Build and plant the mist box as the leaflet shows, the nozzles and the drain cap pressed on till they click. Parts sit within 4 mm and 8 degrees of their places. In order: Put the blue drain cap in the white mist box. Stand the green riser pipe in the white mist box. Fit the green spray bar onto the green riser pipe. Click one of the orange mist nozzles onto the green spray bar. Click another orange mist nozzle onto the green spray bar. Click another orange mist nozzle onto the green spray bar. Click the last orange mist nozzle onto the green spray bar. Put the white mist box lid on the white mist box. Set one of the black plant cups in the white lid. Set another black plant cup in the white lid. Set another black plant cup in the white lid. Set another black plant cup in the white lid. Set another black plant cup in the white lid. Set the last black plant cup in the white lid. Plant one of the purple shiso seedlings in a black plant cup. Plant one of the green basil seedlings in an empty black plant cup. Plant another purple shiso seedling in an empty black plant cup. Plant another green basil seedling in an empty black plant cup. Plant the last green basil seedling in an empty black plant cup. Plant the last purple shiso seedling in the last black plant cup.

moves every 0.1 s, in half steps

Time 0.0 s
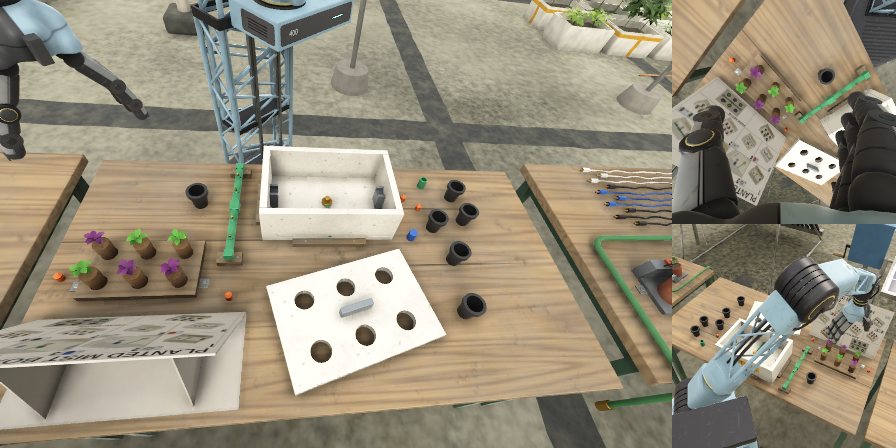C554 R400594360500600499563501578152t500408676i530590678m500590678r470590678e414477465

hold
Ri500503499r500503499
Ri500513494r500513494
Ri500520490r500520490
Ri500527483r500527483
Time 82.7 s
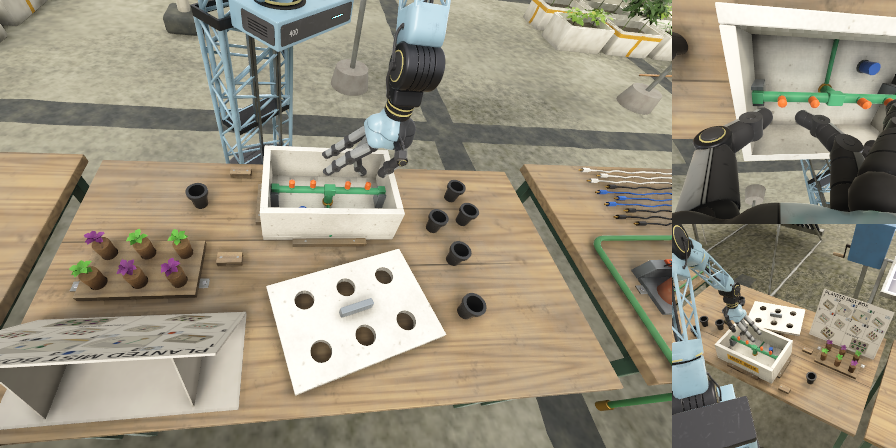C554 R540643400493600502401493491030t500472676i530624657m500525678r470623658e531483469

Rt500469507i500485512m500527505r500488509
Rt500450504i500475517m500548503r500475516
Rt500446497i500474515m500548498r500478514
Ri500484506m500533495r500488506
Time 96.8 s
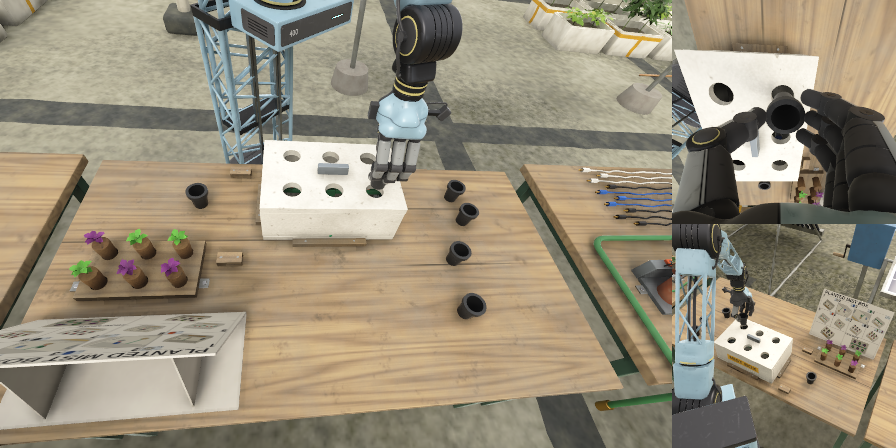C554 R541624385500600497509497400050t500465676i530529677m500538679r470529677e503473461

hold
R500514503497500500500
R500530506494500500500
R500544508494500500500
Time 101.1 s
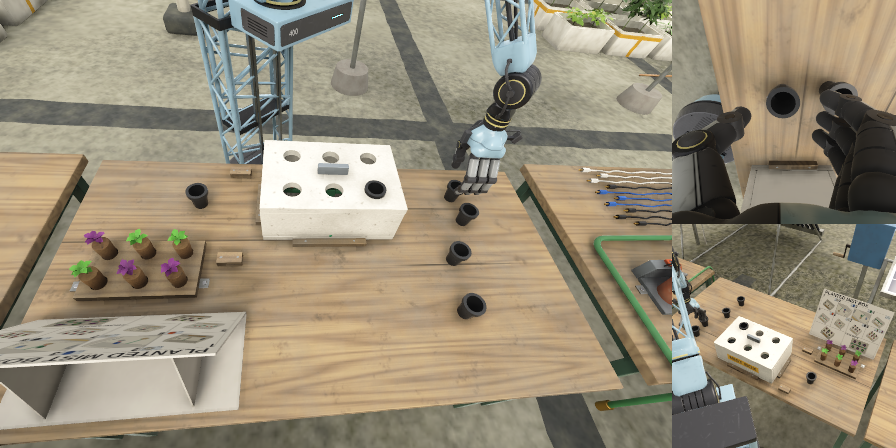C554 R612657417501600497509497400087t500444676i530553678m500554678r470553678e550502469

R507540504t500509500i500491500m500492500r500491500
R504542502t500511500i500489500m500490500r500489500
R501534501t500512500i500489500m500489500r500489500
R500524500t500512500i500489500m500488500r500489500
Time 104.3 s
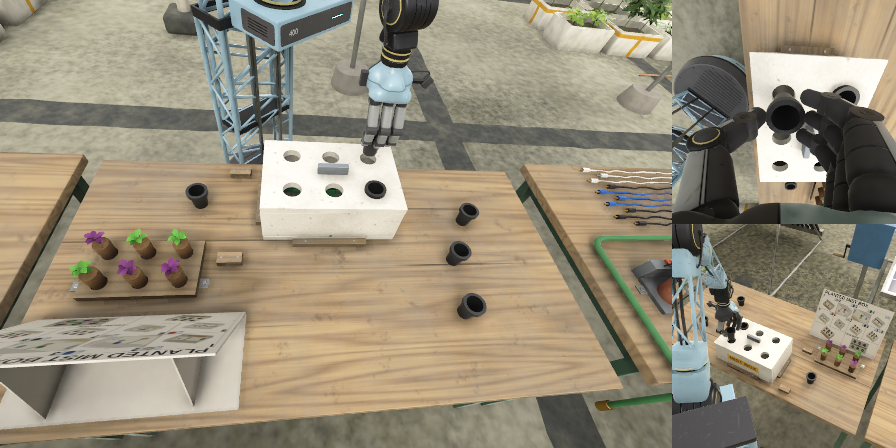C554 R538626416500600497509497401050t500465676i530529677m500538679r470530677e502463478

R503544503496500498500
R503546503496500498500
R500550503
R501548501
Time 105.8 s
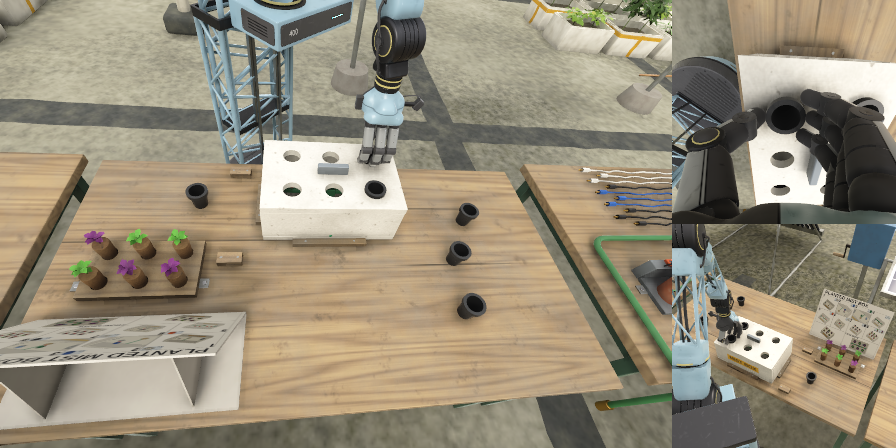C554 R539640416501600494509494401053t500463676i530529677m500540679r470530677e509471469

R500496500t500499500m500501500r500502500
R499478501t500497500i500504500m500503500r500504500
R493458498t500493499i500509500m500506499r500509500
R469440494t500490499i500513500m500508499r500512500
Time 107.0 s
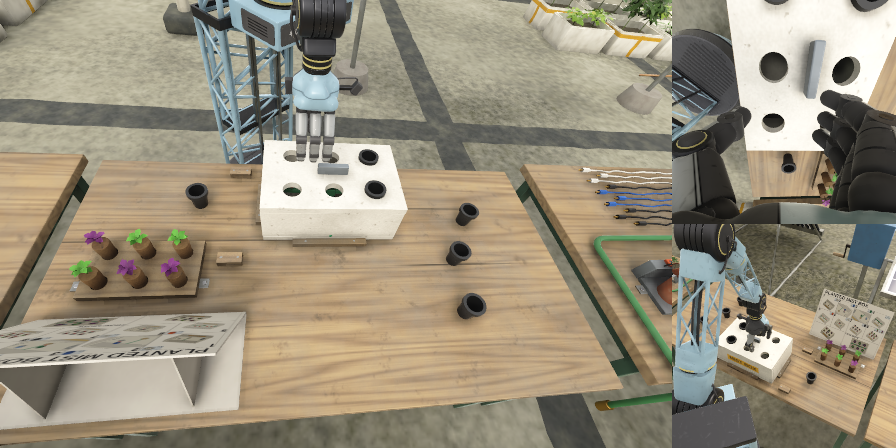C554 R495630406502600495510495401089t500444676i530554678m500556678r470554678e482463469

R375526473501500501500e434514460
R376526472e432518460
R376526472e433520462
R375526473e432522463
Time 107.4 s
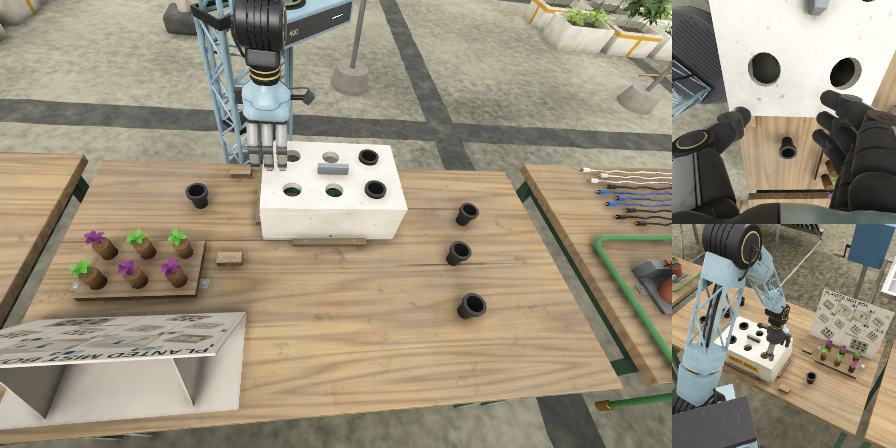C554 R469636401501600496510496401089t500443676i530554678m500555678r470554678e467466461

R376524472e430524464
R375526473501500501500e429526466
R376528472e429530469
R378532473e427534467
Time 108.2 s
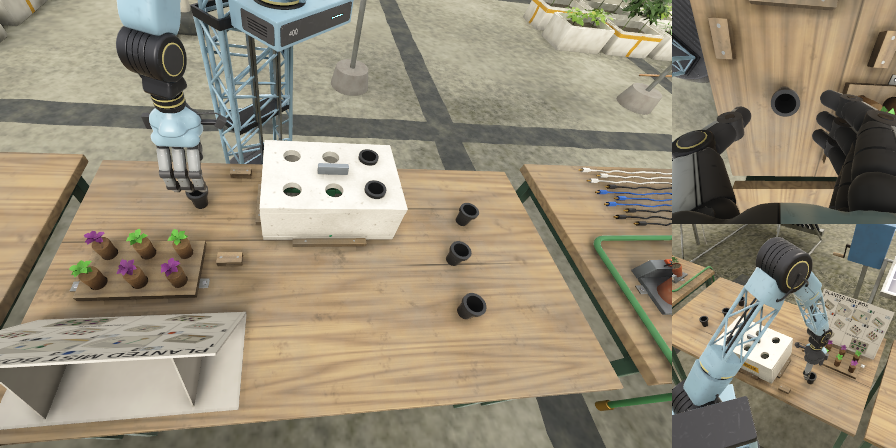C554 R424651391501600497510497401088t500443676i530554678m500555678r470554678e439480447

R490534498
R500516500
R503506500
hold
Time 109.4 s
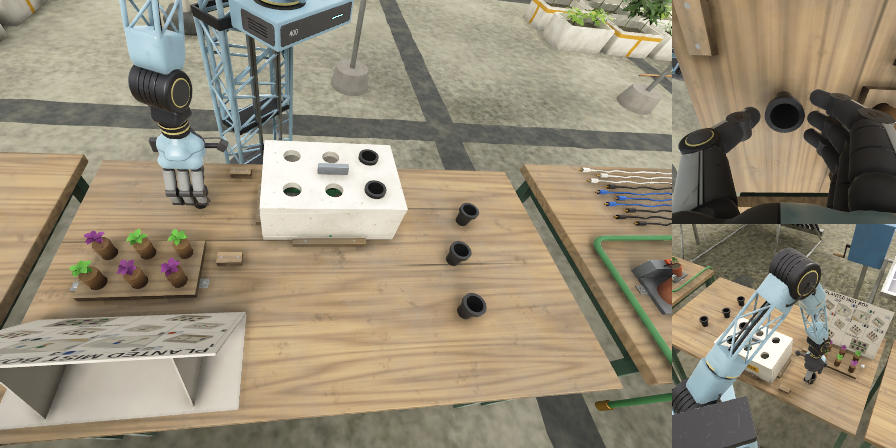C554 R424665390500600497510497401060t500458676i530539678m500541678r470540678e437490437

Rt500512500i500489500m500488500r500489500
Rt500502500i500499500m500499500r500499500
R500496500t500503499i500502500m500498499r500502500
R501482501t500506498i500501499m500496498r500501499
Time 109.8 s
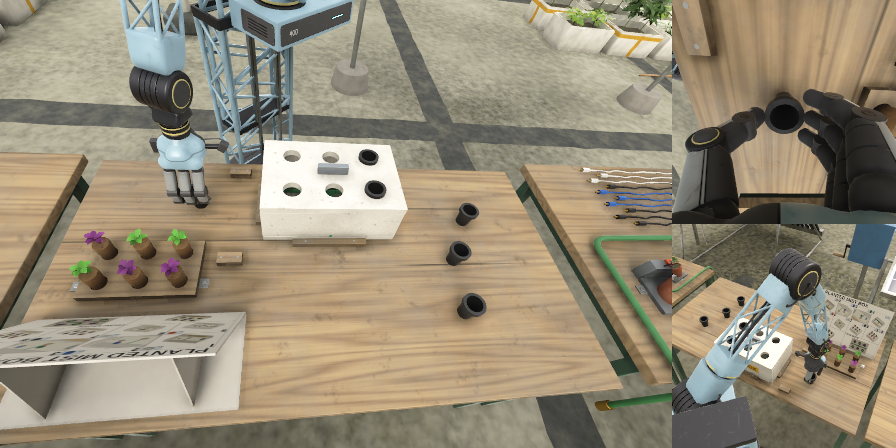C554 R424665390500600497510497401051t500463676i530533678m500537679r470533678e437490437

R507458502t500506498
R524428508t500507499i500496500m500492499r500497500
R546406514
R569404523t500506499i500498500r500498500
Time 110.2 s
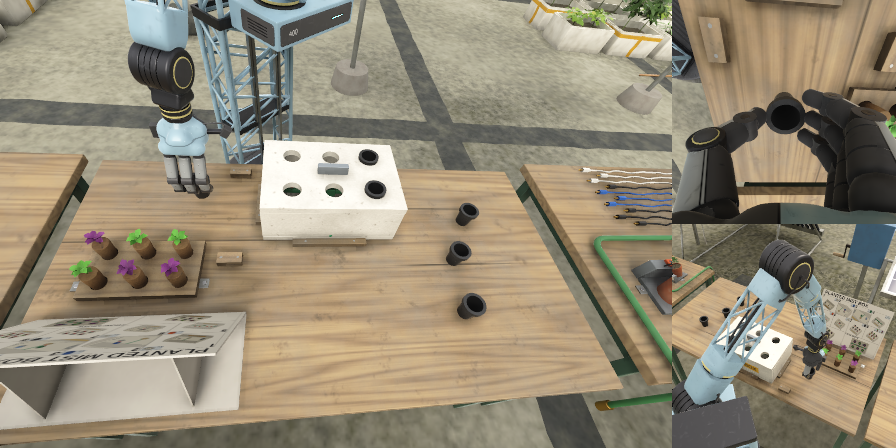C554 R428653392500600497510497401050t500465676i530531677m500538678r470531678e442480446

R584412527t500507499i500498500m500490499r500498500
R594422532r500498500
R601430534
R605436535i500499500m500489498r500498500
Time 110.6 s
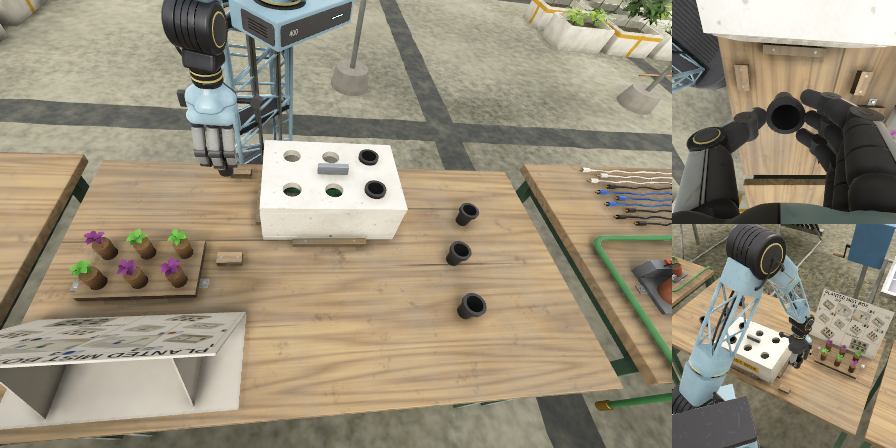C554 R447636398500600496510496401049t500466676i530529677m500538679r470529677e456467460

R607440534
R607442534
R605444535
R604450534
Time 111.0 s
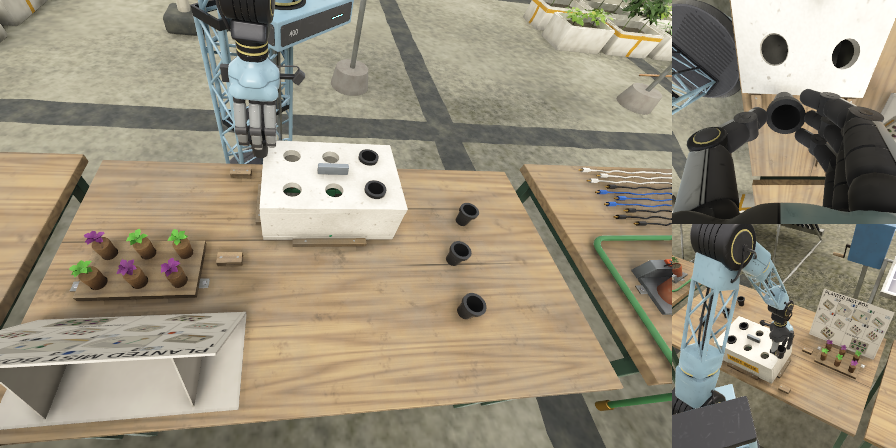C554 R469624405500600496510496401049t500466676i530528677m500538679r470528677e468459473

R597462532
R576488524
R552514517
R524530508
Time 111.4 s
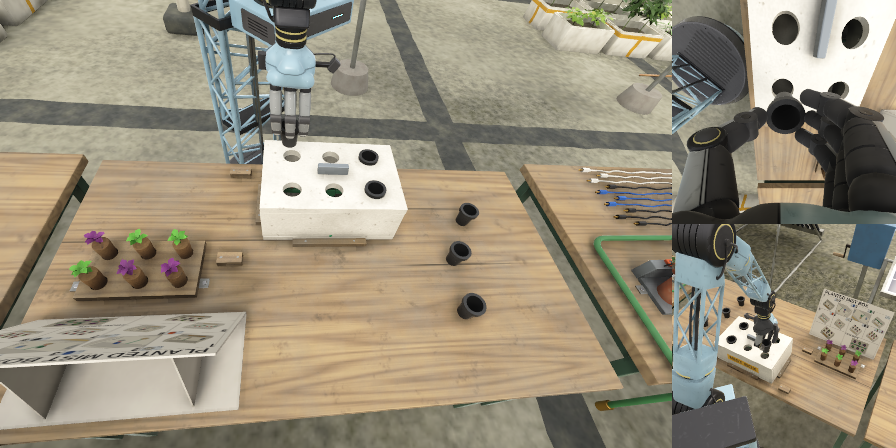C554 R485620410500600497510497401049t500466676i530528677m500538679r470528677e475457479

R508528503
R500516500
hold
R500500500
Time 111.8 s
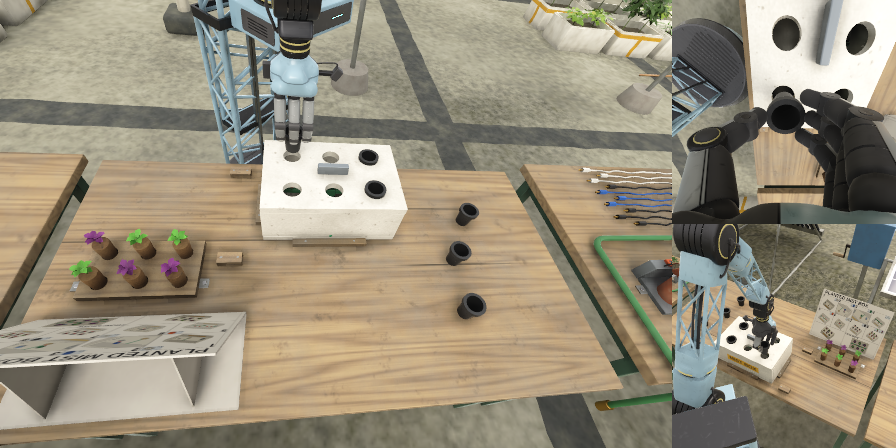C554 R486624410500600497510497401049t500466676i530528677m500538679r470528677e475459476

R499500501
R499502501
R499514501499500499500
R498528504496500498500
R498542504
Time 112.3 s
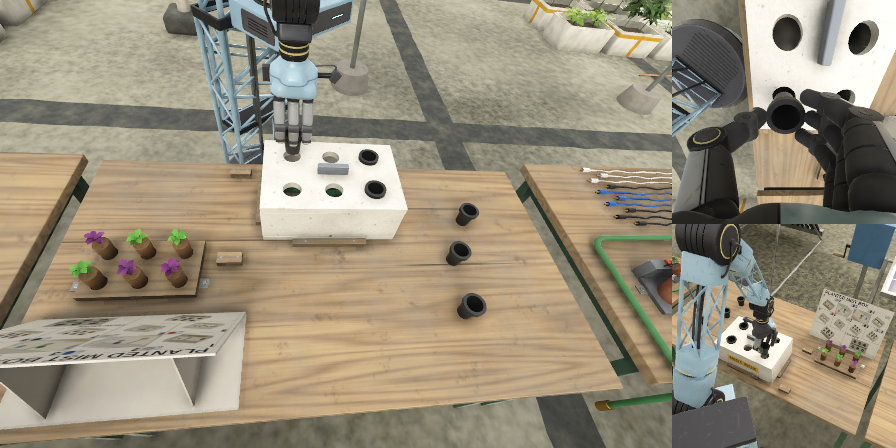C554 R486627411501600496510496401049t500466676i530528677m500538679r470528677e475460474

R500546503497500500500
R499550501
R499548501
R499538501
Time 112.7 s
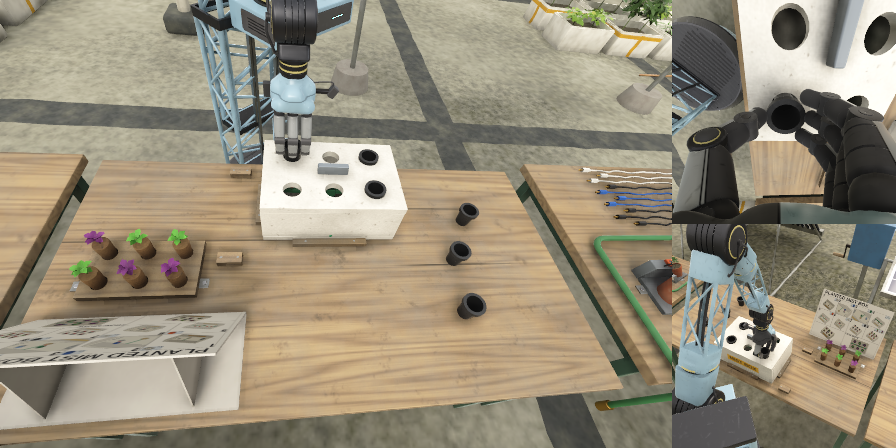C554 R486637411501600495510495401049t500466676i530528677m500538679r470528677e477464466

R500526500499500499500
R501514501
hold
hold
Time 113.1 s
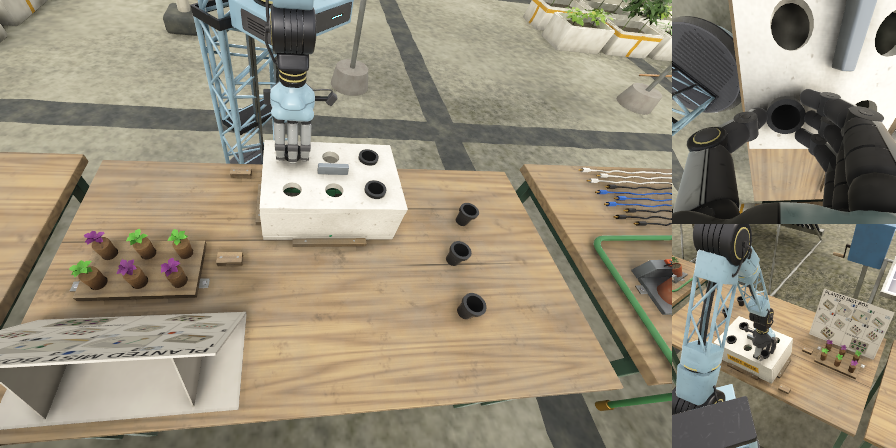C554 R486641411501600494510494401049t500466676i530528677m500538679r470528677e477466462

R500498500
hold
hold
R500498500t500503499m500494499
Rt500499500m500499500
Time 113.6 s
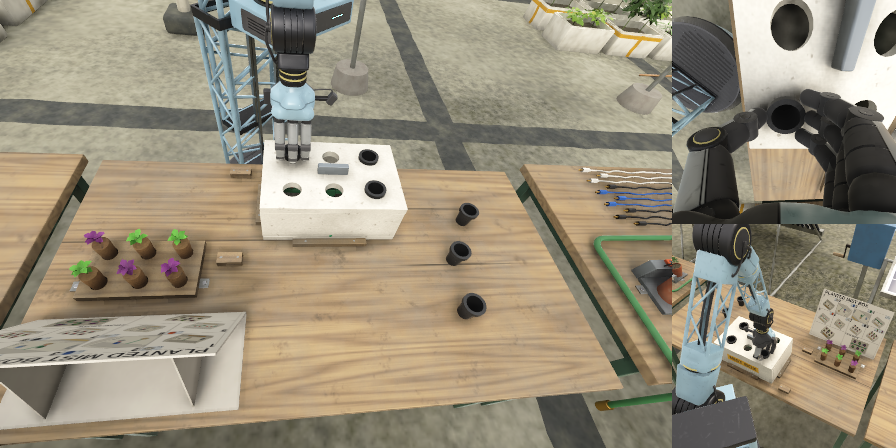C554 R486640411501600494510494401050t500465676i530528677m500538679r470528677e477466462

R500498500i500501500m500501500r500501500
hold
Rt500499500i500502500m500501500r500502500
R500496500i500502500m500501500r500502500
R500480500t500495500i500506500m500505500r500506500
R506462497t500491500i500511500m500507499r500512500
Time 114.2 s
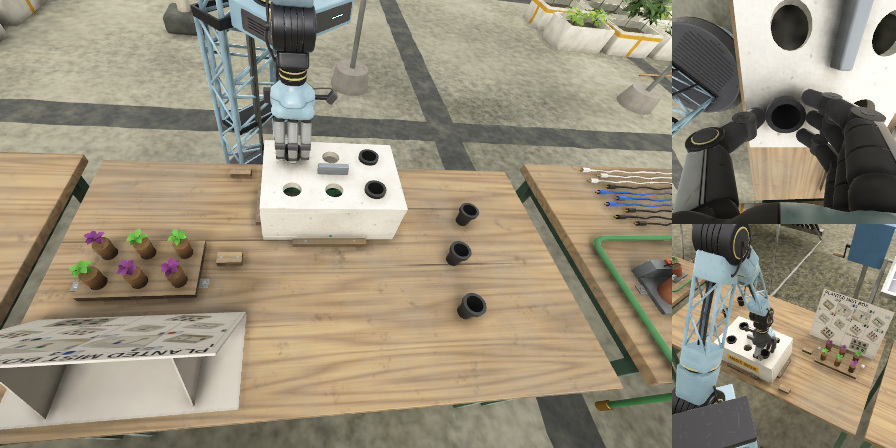C554 R486639411501600494510494401055t500463676i530531677m500541679r470531678e477465464

R533454485t500489500i500513500m500509499r500514500
R566458470501498501500t500489500i500513500m500509499r500514500
R596474456501496501500t500489500i500513501m500510500r500513501
R610490450501494501500t500490500i500511501m500509500r500511501
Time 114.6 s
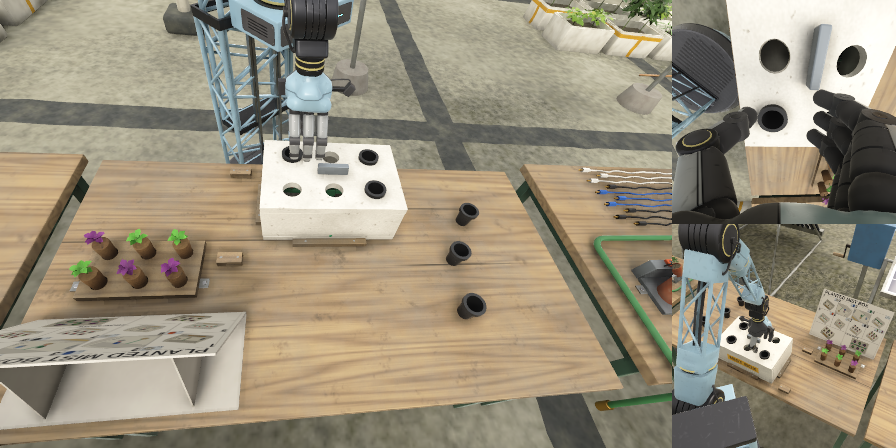C554 R497631406501600495511495401079t500450676i530547678m500552678r470548678e482463469

R614502449500494500500i500507500m500505500r500507500e553528469
R616506448500494500500m500501500
R614508446m500499500
R616510448500496500500m500498500
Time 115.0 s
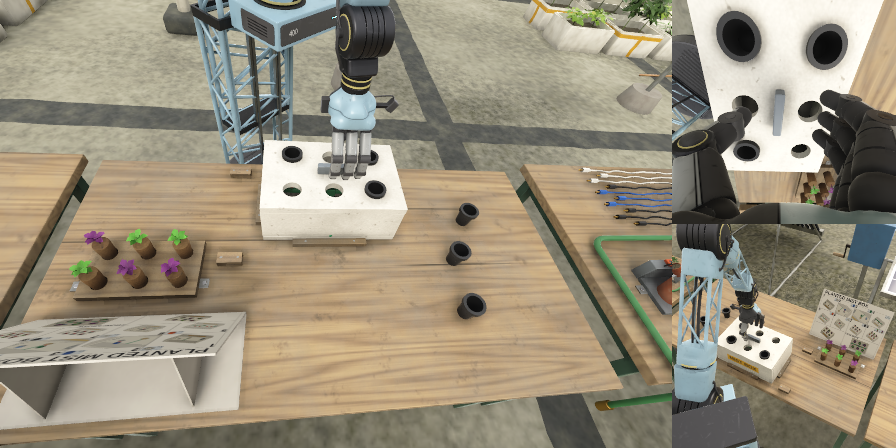C554 R521631395500600496514496401089t500444676i530554678m500557678r470554678e494469462

R616510448500494500500
R616510448499494499500
R616510448499494499500
R616510448
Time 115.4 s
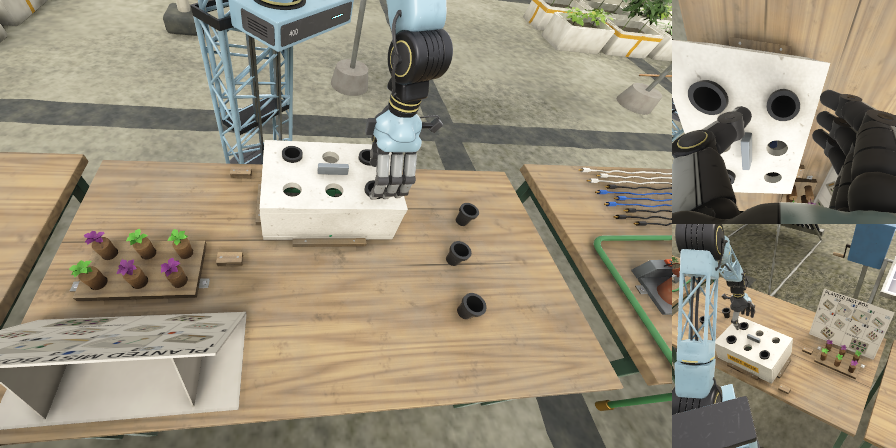C554 R544633384500600496518496402088t500444676i530554678m500555678r470555678e507479455

R614510446499496499500
R614510446500494497500
R616510448500494497500
R616512448500494500500
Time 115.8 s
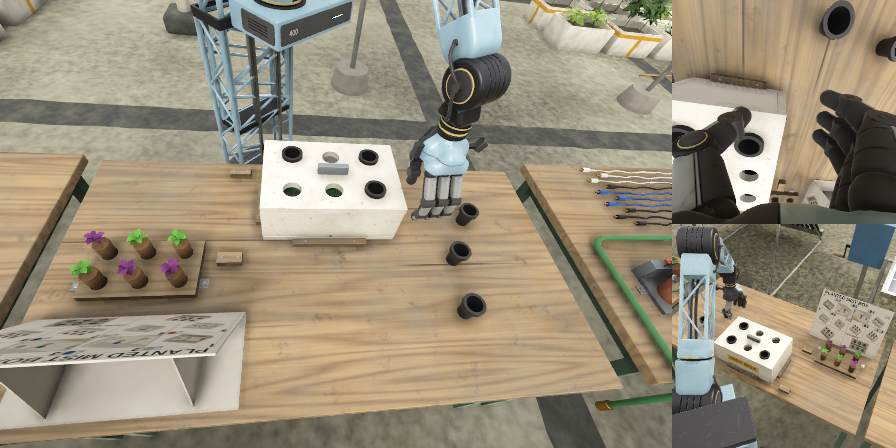C554 R568635373501600497521497402088t500444676i530554678m500555678r470555678e519491449

R616518448
R613526447499496499500
R607540450499494499500
R596552456499494499500
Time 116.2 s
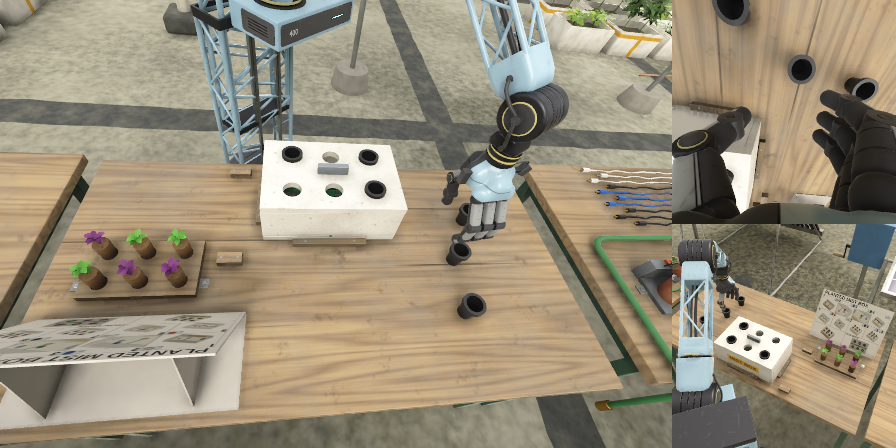C554 R591640363500600498525498403088t500444676i530554678m500555678r470555678e531509442

R570566469
R540570481
R513556490
R503536497
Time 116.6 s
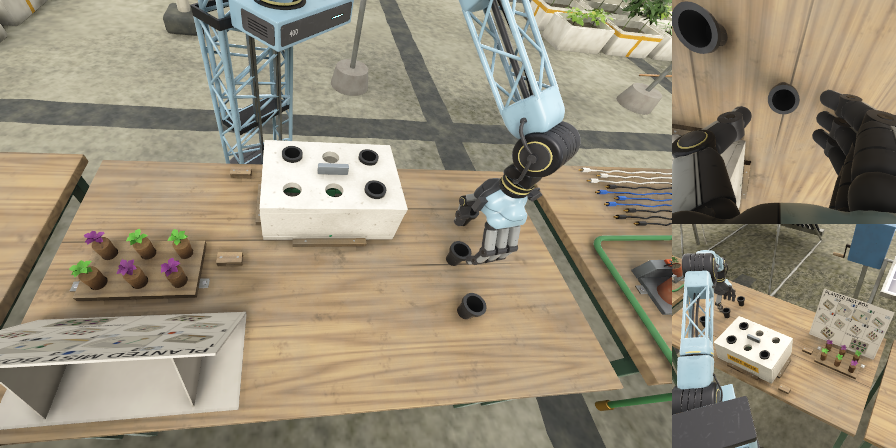C554 R601653358500600498526498404088t500444676i530554678m500555678r470555678e539526438

R499516501
hold
hold
hold
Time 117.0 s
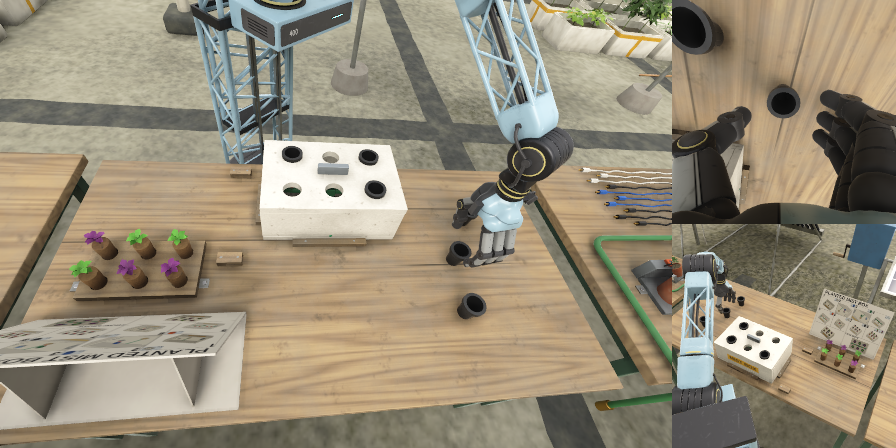C554 R601656358501600497526497404088t500444676i530554678m500555678r470555678e539526437

R501512501t500503500i500496500m500497500r500496500
R503524503t500507500i500493500m500493500r500493500
R504540504t500510500i500490500m500490500r500490500
R503542503t500511500i500489500m500489500r500489500
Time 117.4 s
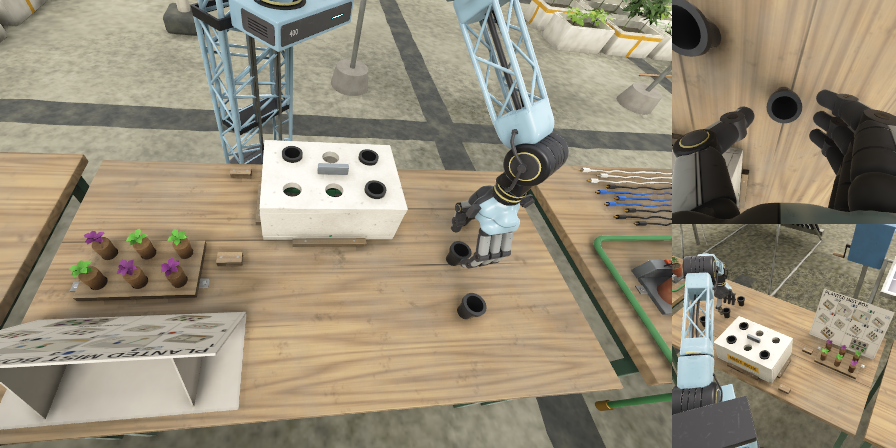C554 R602660359501600497526497404077t500449676i530548678m500549678r470548678e540529437

R501536501t500512500i500489500m500489500r500489500
R500522500t500512500i500489500m500489500r500489500
R500510500t500512500i500488500m500489500r500489500
Rt500503500i500499500m500498500r500499500
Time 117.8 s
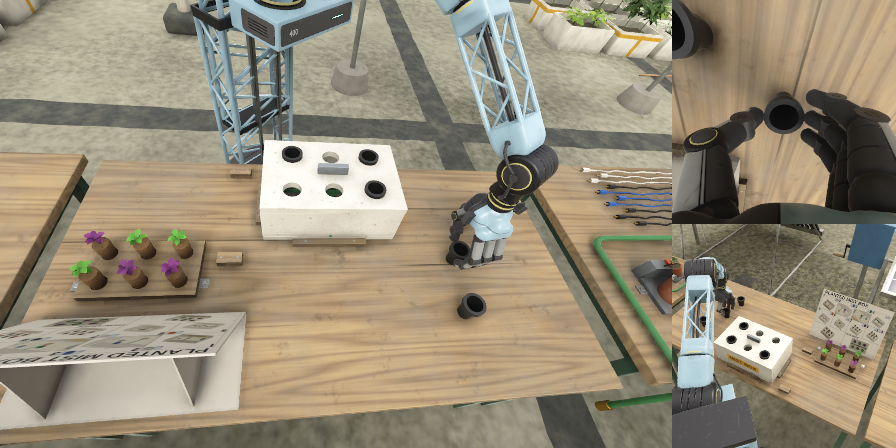C554 R602665359501600497526497403052t500462676i530534678m500537679r470535678e541532436

Rt500502499i500501500m500499499r500500499
R500496500t500505498i500501499m500496498r500500499
R500480500t500507498i500498499m500495499r500498499
R497454500500498500500r500498500
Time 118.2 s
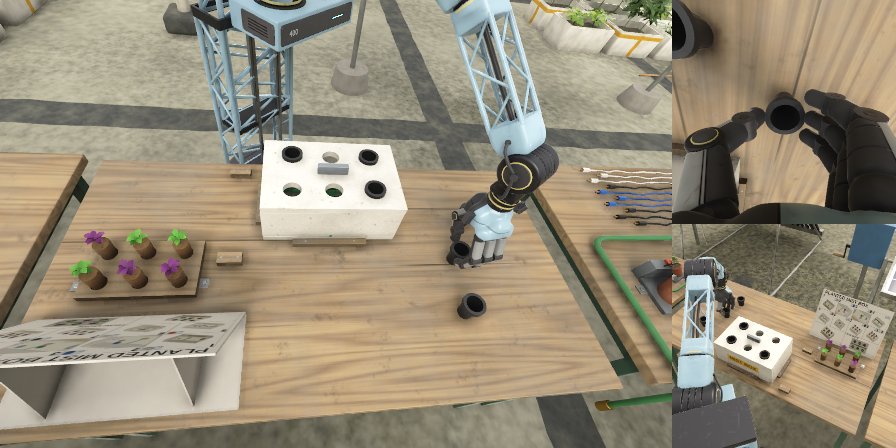C554 R602664359501600497526497403051t500464675i530534677m500538678r470534677e540531436

R487420504500492500500t500506499i500497500m500493499r500497500e474440508
R470396509500486500500m500492499
R449388513500476500500m500491499
R429396518501468501500t500506499i500498500r500498500
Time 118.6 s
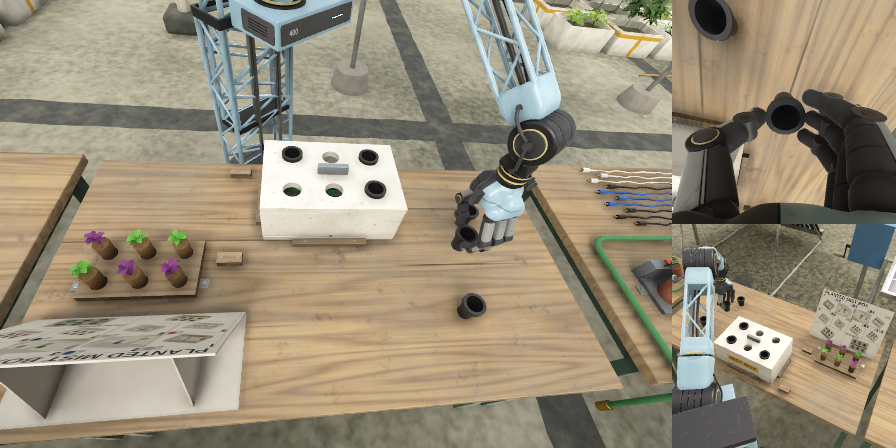C554 R596645360501600496535496406050t500465675i530531677m500538678r470531677e533515439

R413412522501462501500
R400426526503460500500
R390440530504460502500
R385450530504460502500
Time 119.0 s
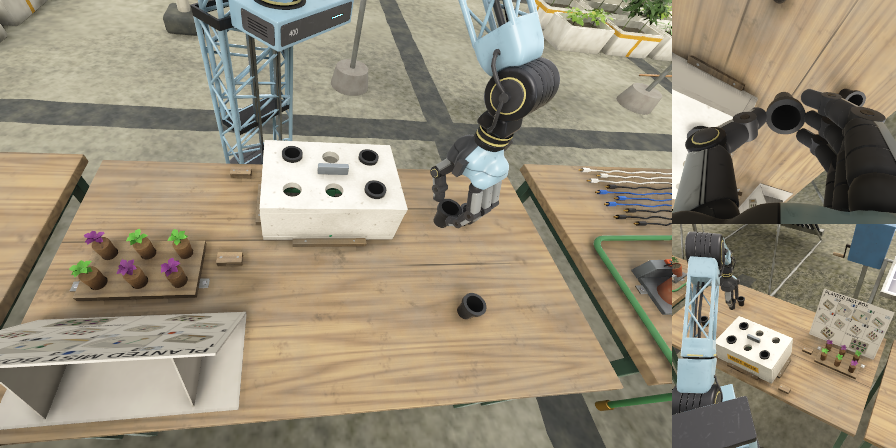C554 R577630366502600497559496420050t500465675i530530677m500538679r470530677e517495443

R380460531501462501500
R378466531501462501500t500506499m500490498
R378470534501462501500
R379472533503460500500
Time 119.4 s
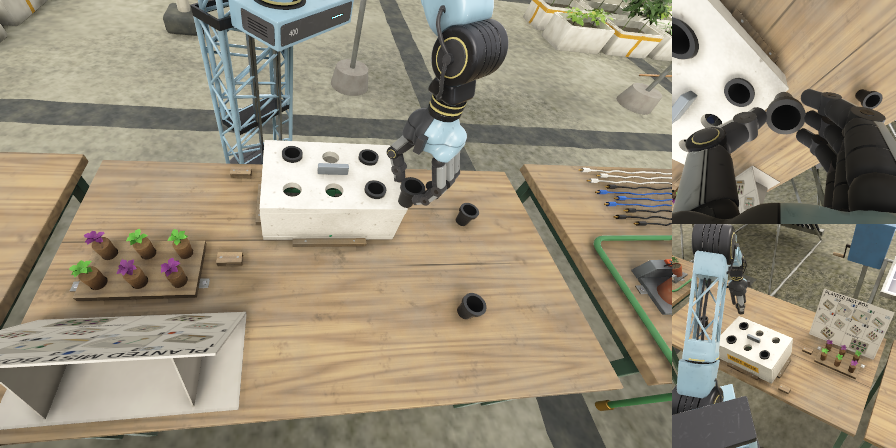C554 R553622372502600497579496439050t500465675i530530677m500538678r470530677e499481448

R379474533503460500500
R378476531501462501500
R380482531501464501500
R388490530501466501500
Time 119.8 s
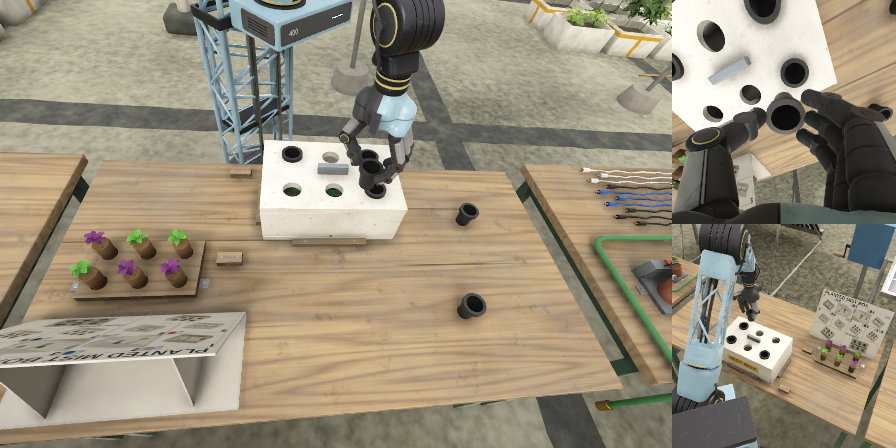C554 R529617379503600498593496463049t500465675i530530677m500538678r470530677e482472455

R409510523503474500500
R436528517503486500500
R469536508501494501500e482510484
R489530503
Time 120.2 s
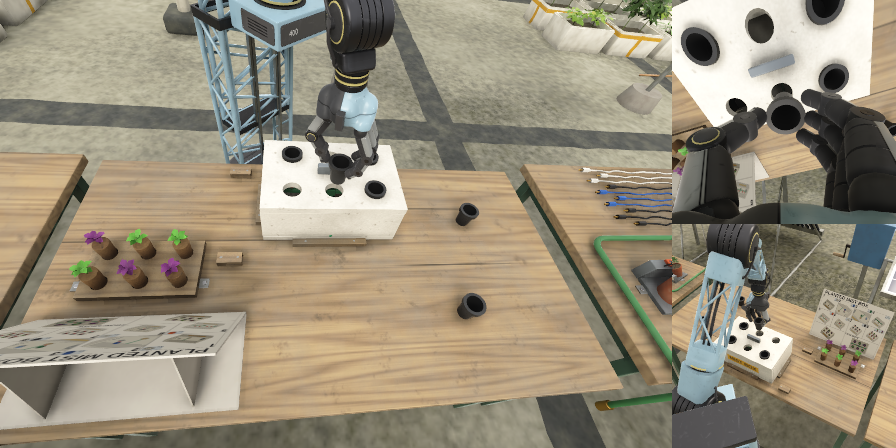C554 R514621383503600499597497475049t500465675i530530677m500538678r470530677e474470455

R499518501
R501506501
R501500501
hold
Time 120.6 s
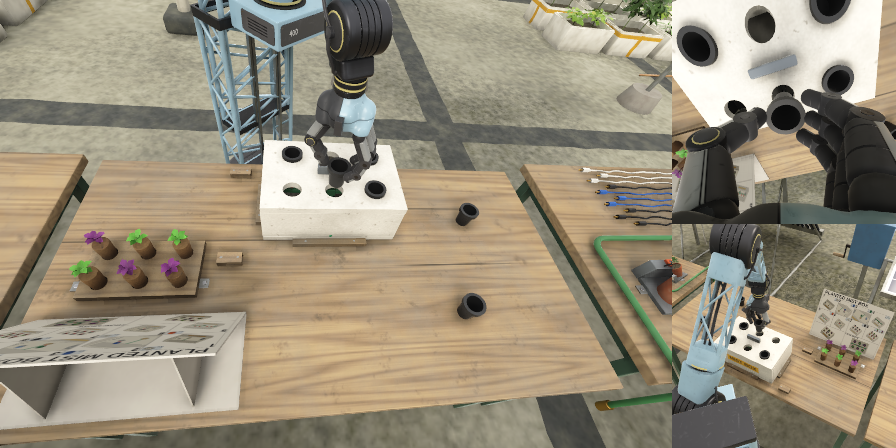C554 R514624383503600499597497475049t500465675i530530677m500538678r470530677e474471454

R500502500
R499514501
R497530503500500497500
R497542503
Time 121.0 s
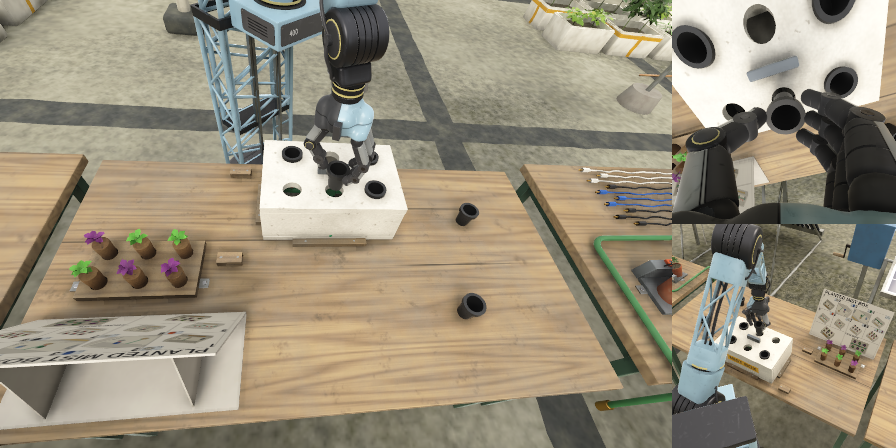C554 R514628383504600500597496475049t500465675i530530677m500538678r470530677e474472452

R499548501500500497500
R500550503
R499550501
R499538499
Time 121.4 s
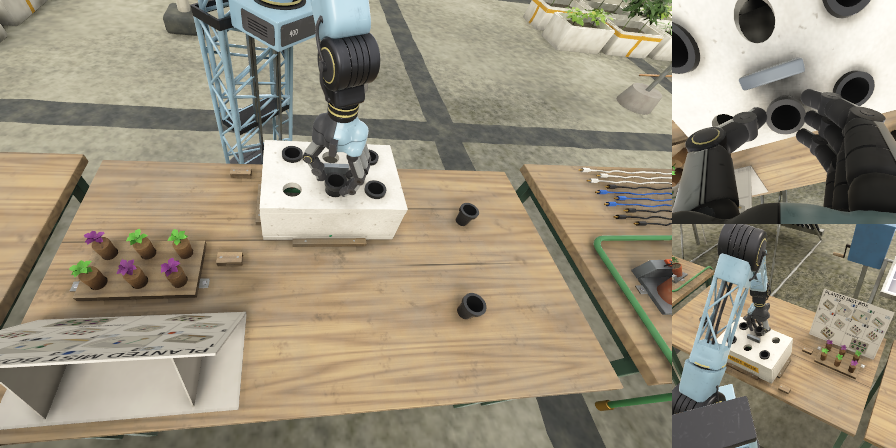C554 R514638383504600500597496475049t500465675i530530677m500538678r470530677e475477446

R500526500
R501512501
hold
R500500500
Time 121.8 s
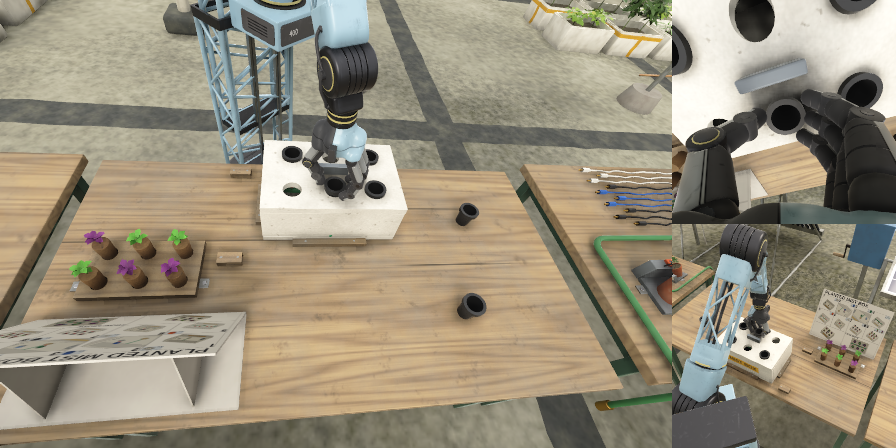C554 R514640383504600500597496475049t500465675i530530677m500538678r470530677e476479444

hold
Rt500505499m500492499
Rt500502500m500497500
R500498500t500499500m500501500
